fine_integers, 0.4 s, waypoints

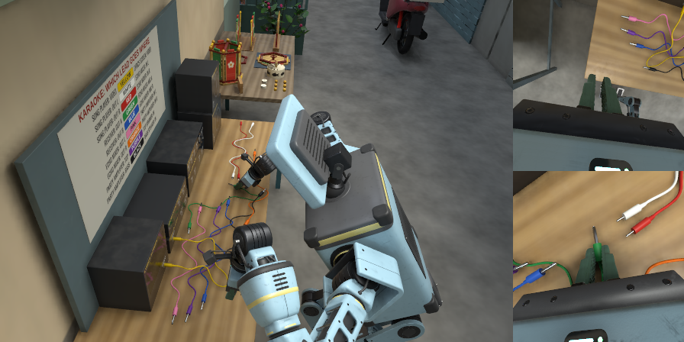R 484 -423 796, 58 -21 -78, -34 -94 0, 12. L 405 326 1058, 24 0 -97, 1 -100 0, 12. Base. Camera 312 960 1934, 5 -80 -60, -99 -10 4
48385,-42343,79562,28206,-4945,9836,1228,40498,32627,105818,-31190,-82,-3719,1151,0,0,0

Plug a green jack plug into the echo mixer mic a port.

48435,-42296,80116,28205,-4937,9849,0,40593,32562,105779,-31194,-83,-3714,1151,-21,-39,-1
